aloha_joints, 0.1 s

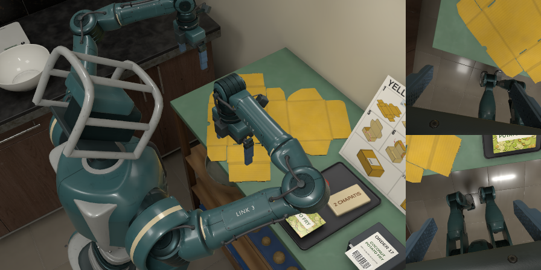R joints 112 29 -84 113 -65 98 -94, 346 -67 282, 0 0 -100, 0 -100 0, 110. L joints 126 52 -112 88 111 -98 33, 478 317 283, 0 0 -100, 0 -100 0, 110. Torso joints 377. Base. Camera -117 -733 1243, 33 58 -74, 81 -58 -10
[2.194, 0.915, -1.958, 1.543, 1.936, -1.703, 0.580, 1.00, 1.962, 0.506, -1.463, 1.964, -1.136, 1.705, -1.634, 1.00, 0.377, 0.000, 0.000, 0.000]

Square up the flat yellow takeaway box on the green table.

[2.194, 0.913, -1.958, 1.543, 1.937, -1.702, 0.580, 1.00, 1.961, 0.507, -1.463, 1.964, -1.137, 1.705, -1.636, 1.00, 0.377, 0.014, 0.032, -0.015]
